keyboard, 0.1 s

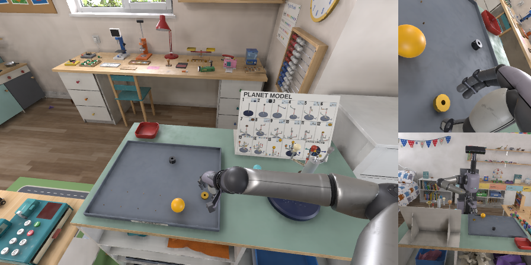R 31 569 335, 0 100 0, -58 0 81, 40, tips 13 13 104, 20 66 105, 6 66 105, -9 34 55. Base. Head -8 41. Camera 1439, 0 66 76, 100 0 0

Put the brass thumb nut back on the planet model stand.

> a2 f5 w2
